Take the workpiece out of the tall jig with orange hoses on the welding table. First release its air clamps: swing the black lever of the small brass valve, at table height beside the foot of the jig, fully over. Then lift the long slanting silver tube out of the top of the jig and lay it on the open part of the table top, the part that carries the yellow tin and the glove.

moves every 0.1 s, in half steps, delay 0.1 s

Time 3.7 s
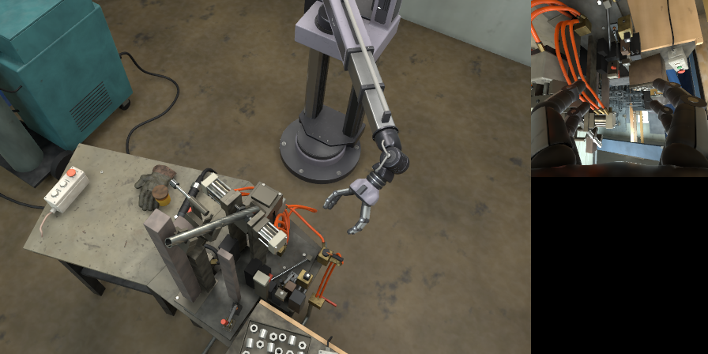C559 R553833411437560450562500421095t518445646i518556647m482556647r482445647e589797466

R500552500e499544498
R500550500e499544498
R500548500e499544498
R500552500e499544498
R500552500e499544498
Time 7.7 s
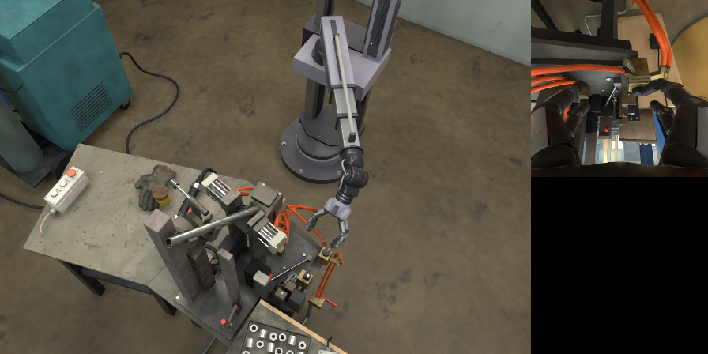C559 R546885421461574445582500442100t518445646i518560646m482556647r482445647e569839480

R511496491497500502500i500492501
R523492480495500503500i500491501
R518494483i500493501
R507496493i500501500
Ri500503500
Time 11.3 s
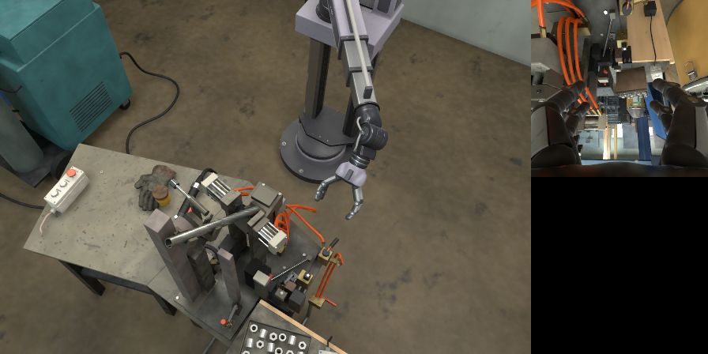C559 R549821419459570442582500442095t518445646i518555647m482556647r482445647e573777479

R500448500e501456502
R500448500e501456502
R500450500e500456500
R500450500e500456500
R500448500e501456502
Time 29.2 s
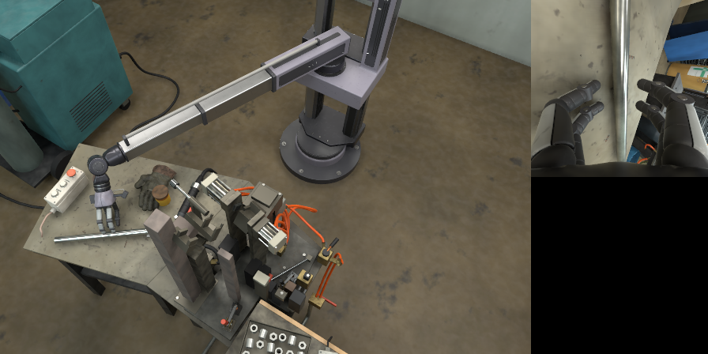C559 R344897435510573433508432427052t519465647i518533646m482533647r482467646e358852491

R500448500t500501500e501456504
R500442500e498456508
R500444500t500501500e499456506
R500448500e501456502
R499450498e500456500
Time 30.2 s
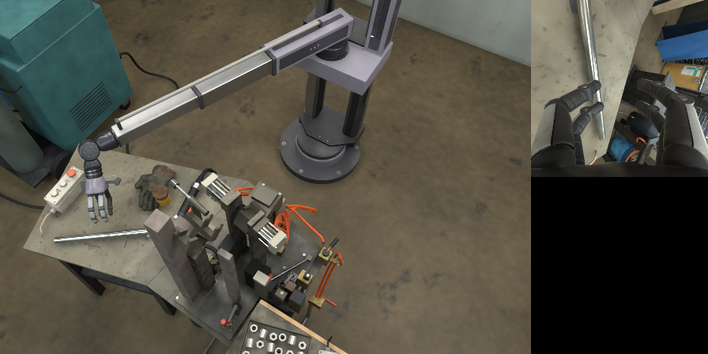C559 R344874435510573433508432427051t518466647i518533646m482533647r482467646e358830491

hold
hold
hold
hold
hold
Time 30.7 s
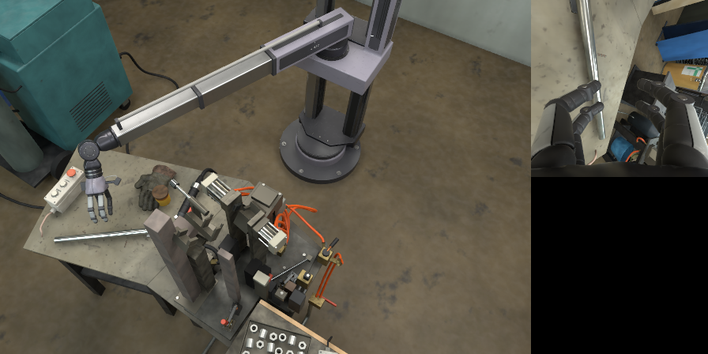C559 R344875435510573433508432427051t518466647i518533646m482533647r482467646e358829491

hold
hold
hold
hold
hold
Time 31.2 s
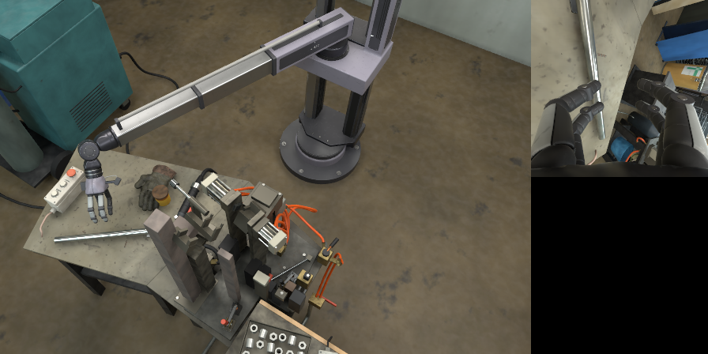C559 R344874435510573433508432427051t518466647i518533646m482533647r482467646e358829491

done
